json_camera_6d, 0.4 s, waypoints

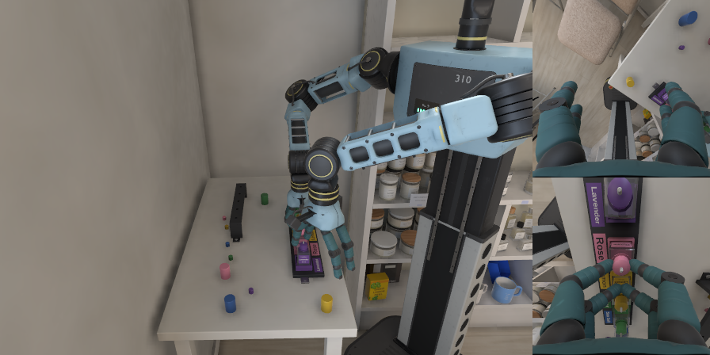R 109 150 1113, 5 89 46, -100 4 3, 16, tips 19 -16 130, 19 16 130, -19 6 127, -19 -6 127. L 119 160 765, 4 89 46, -59 -35 73, 112, tips 19 66 131, 19 -66 131, -19 -66 131, -19 66 131. Base. Camera 741, -4 -89 -46
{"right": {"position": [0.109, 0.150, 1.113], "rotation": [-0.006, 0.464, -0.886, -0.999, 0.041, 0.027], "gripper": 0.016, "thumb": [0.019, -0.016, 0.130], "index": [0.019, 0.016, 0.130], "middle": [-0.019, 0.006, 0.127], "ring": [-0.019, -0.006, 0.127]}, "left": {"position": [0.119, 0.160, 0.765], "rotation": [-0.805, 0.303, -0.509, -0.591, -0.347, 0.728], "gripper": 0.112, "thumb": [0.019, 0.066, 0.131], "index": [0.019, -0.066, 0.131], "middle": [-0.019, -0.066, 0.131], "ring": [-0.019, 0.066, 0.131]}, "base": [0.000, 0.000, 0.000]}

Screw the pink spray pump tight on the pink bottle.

{"right": {"position": [0.124, 0.154, 1.104], "rotation": [-0.889, 0.242, -0.389, -0.456, -0.392, 0.799], "gripper": 0.001, "thumb": [0.019, -0.005, 0.126], "index": [0.019, 0.001, 0.125], "middle": [-0.019, 0.000, 0.124], "ring": [-0.019, 0.000, 0.124]}, "left": {"position": [0.119, 0.160, 0.766], "rotation": [-0.806, 0.302, -0.510, -0.591, -0.348, 0.727], "gripper": 0.112, "thumb": [0.019, 0.066, 0.131], "index": [0.019, -0.066, 0.131], "middle": [-0.019, -0.066, 0.131], "ring": [-0.019, 0.066, 0.131]}, "base": [0.000, 0.000, 0.000]}
